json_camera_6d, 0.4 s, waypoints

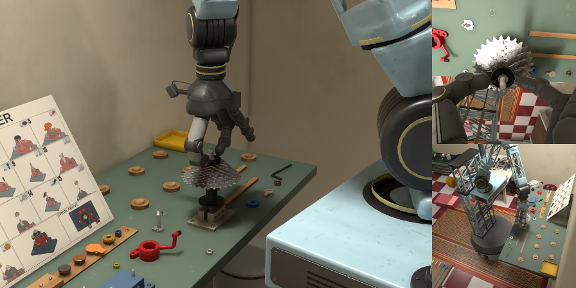R -9 30 1228, 1 93 37, 48 -32 81, 43, tips 0 -34 158, 30 125 157, 0 32 161, -30 125 157. Camera 618, 0 -93 -36
{"arm": {"position": [-0.009, 0.030, 1.228], "rotation": [-0.875, -0.171, 0.454, 0.485, -0.325, 0.812], "gripper": 0.043, "thumb": [0.000, -0.034, 0.158], "index": [0.030, 0.125, 0.157], "middle": [0.000, 0.032, 0.161], "ring": [-0.030, 0.125, 0.157]}}

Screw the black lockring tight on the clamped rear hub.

{"arm": {"position": [-0.010, 0.029, 1.228], "rotation": [-0.993, 0.052, -0.109, -0.120, -0.360, 0.925], "gripper": 0.043, "thumb": [0.000, -0.034, 0.158], "index": [0.030, 0.125, 0.157], "middle": [0.000, 0.033, 0.160], "ring": [-0.030, 0.124, 0.157]}}
